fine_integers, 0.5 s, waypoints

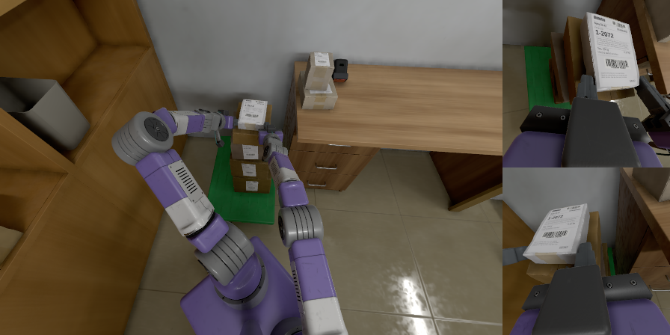R 487 505 763, 55 76 -34, 80 -60 -6, 0. L 394 614 764, 74 18 -65, 44 -86 26, 0. Camera 15 53 1443, 35 41 -84, 76 -65 0
48726,50531,76277,-19844,-9351,-13485,0,39364,61350,76415,26923,8126,13024,0

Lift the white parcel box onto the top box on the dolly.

48737,47427,78463,-19827,-9416,-13396,0,36338,61375,78590,26858,7991,13011,8
